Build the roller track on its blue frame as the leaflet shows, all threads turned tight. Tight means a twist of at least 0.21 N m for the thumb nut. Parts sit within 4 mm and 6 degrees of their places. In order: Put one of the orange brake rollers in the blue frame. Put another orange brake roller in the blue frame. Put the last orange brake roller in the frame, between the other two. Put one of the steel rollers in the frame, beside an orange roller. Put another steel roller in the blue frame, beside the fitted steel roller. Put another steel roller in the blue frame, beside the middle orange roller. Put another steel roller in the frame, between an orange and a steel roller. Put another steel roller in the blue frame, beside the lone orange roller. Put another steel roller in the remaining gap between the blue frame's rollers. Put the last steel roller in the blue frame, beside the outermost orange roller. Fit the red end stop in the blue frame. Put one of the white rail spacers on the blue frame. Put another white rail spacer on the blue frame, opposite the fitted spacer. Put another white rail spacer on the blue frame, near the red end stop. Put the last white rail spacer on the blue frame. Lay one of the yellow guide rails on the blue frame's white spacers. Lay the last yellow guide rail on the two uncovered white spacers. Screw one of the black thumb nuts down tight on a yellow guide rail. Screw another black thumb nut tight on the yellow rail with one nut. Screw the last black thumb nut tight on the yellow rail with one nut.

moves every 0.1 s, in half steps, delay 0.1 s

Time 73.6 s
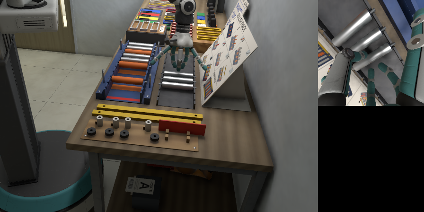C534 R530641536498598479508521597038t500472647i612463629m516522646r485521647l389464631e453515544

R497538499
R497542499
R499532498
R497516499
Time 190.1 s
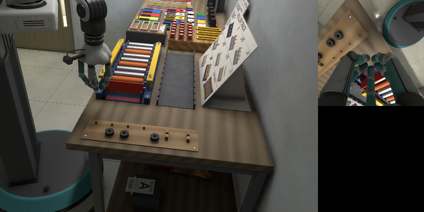C534 R456626463500600499513501599020t500481646i517495647m511514646r490514646l483494646e410483506

Rl499500500
R503498497500498500500t500498500i503499500m501502500r498502500l497500500
R514500483500496500500t500494500i506498500m503505500r496505500l494498500
R526502469500492500500t500491500i509497500m505507500r494507500l491497500
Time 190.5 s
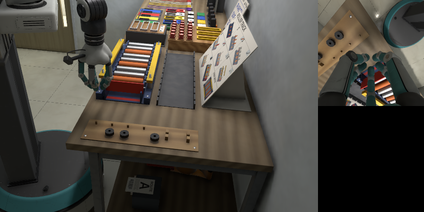C534 R457626462500600499511501599025t500479646i520494647m512517646r488517647l480494647e411484505

R538504455500488500500m505506500r495506500
R547504441500484500500r497504500
R556504430500482500500
R562508424500480500500
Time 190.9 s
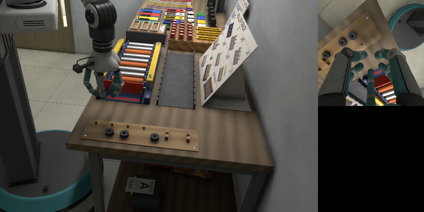C534 R465627452500600500502500600040t500472646i526491647m516522646r483522646l473491647e415488501

R564518423500480500500
R558530430499482498500
R544548446499486498500
R528558464499490498500
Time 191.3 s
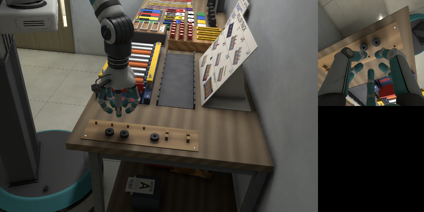C534 R480634435500600501487499599040t500472647i527491647m517523646r483523647l473491647e426504489

R516558483
R506546494497498499500
R500524500
hold
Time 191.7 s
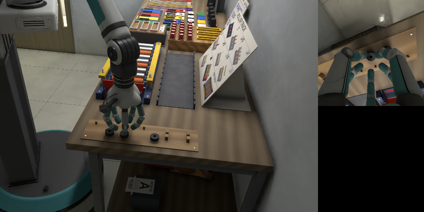C534 R482644432500600500485500599040t500472647i527491647m517523646r483523647l473491647e430512485

hold
hold
hold
R498516501
R498534501
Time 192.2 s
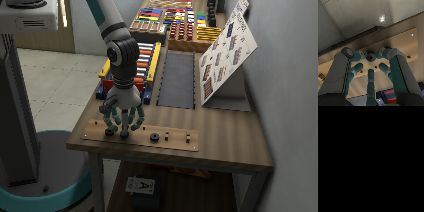C534 R482644432500600500485500599040t500472647i527491647m517523646r483523647l473491647e429511485

R498538501
R498530501500500500500
R499516503
R499504503
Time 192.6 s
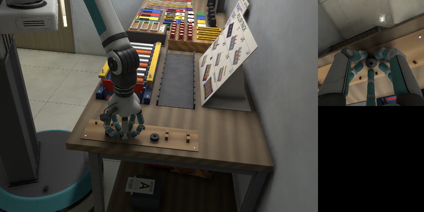C534 R482651432500600500485500599040t500472647i527491647m517523646r483523647l473491647e431516483

hold
hold
Rt500502500i498501500m499500500r501499500l502501500
Rt500505500i495502500m497497500r503496500l505502500
Rm495494500
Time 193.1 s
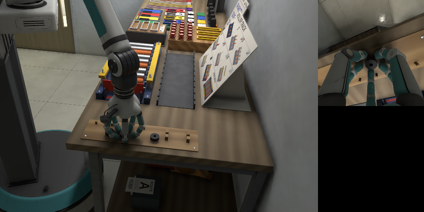C534 R482652432500600500485500599040t500472646i527491647m517523646r483523647l473491647e432517483

Rt500505500i495502500m498497500r503496500l505501500
Rt500505500i495501500m497496500r503496500l505501500
Rt500501500i499500500m500499500r501499500l501500500
Rt500506497i491503496m494492496r505493496l509503496
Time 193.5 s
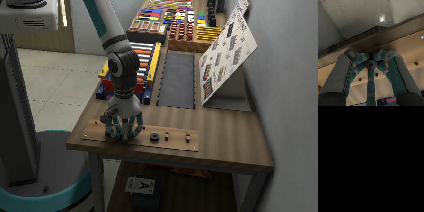C534 R482652432500600500485500599029t500478647i521493647m513519646r487518647l479493647e432517483

Rt500511494i483505491m490485491r510486491l517506491
R498494501t500515492i478507487m487481487r513482487l522507487
R498476501t500515492i479507486m486482487r513483487l522508486
R497454503t500514492
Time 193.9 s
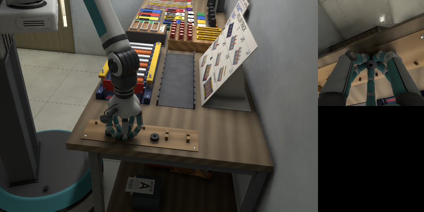C534 R482651432500600500485500599023t500481645i518494646m512516646r489515645l481493646e432517483

R496430508500498500500i479506487r512484488l520508487
R497416516500496500500i480505488
R495412537500488500500
R490418562500480500500
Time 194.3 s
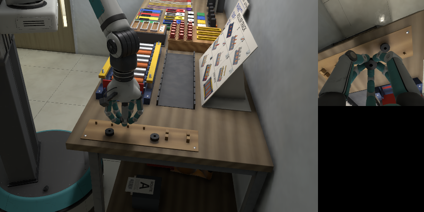C534 R482637434500600500482500598023t500481645i518495646m512516646r489515645l482493646e428508487

R485440586500472500500
R484468603501468502500
R485488614503464501500
R484496616502462499500
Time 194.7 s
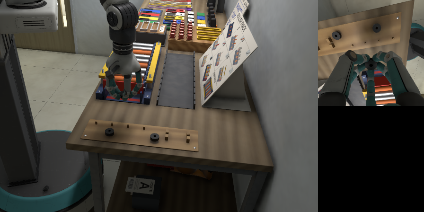C534 R479626456500600500459500591023t500481645i518495646m512516646r489515645l482493646e422492502

R481498615500464500500
R481498615500464500500i479505487l520509487
R483498614502464499500
R483498614502464499500
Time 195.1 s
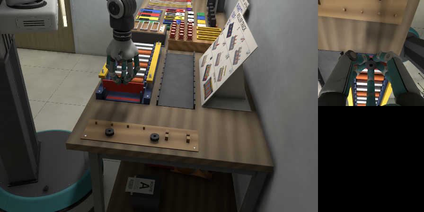C534 R475626481500600499436501577023t500481645i518495645m512516646r489515645l482493646e419485514

R483500614503462501500
R483500614501462502500
R483498614500464500500
R481498615502464499500
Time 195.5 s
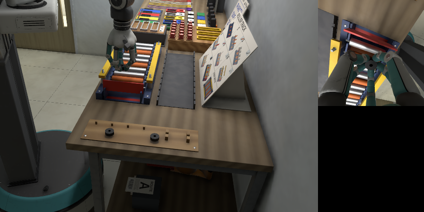C534 R472626506500600499417500556023t500481645i518495645m512516646r489516645l482493646e416480525

R481498615502464499500
R483498612502464499500
R485498612502464499500
R485498614503464501500
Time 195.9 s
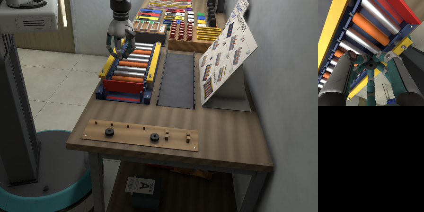C534 R469626530500600499405501532023t500481645i518495645m512516646r489516645l482493646e413478535

R483500614503462501500
R483498614502462499500i479504488m485483487l520510487
R485498612502464499500
R485498612503464501500
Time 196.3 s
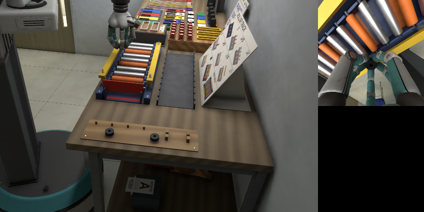C534 R465626555500600499400500504023t500481645i518494646m512516646r489516645l481494646e412477545

R485500614503464501500
R485500612502464499500
R486500603502468499500
R489502592503472501500
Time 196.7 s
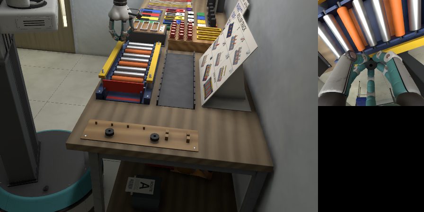C534 R462626576500600499402500481023t500481645i518494646m512516646r489516645l481494646e411478553

R492510574503476501500
R493514552502482499500
R496510526502490499500
R498502507
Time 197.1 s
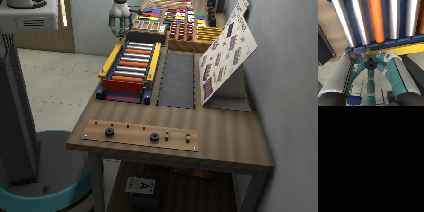C534 R461629590500600499406500465023t500481645i518494646m512516646r489516645l481494646e413480561

hold
R499498498
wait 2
R499498496
R500498494
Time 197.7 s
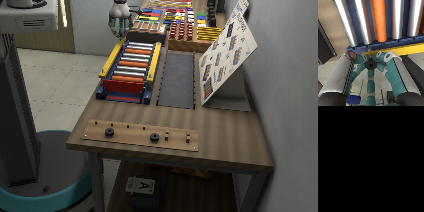C534 R460629591500600500406500465023t500481645i518494646m512516646r489516645l481494646e413481561

Rt500513493m484484487
hold
hold
R497502499
